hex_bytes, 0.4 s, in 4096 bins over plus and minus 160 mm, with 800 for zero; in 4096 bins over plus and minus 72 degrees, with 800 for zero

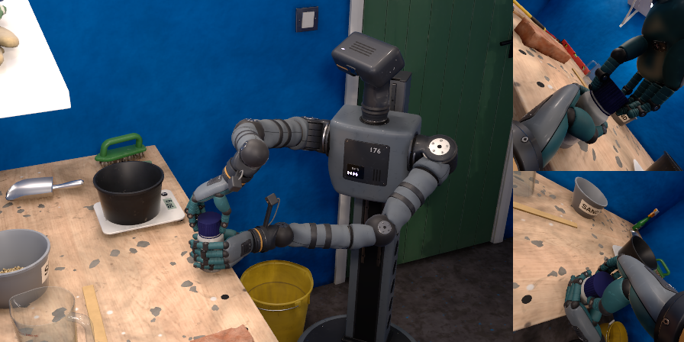R -113 872 1383, 0 100 -1, -97 0 23, 46, tips 16 18 124, 21 78 125, 3 80 125, -13 73 122, -27 75 109. L -148 918 1393, -99 -3 13, 13 12 98, 18, tips 16 -27 122, 21 -67 123, 3 -52 123, -12 -63 122, -27 -86 110. Camera 1868, 0 47 89, 100 0 0

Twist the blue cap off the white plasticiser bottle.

802810806800800800AB980080080080080080080080080080C7BE7E7800800800800801801800800800F8E800800800800800800800800800800800800800800800
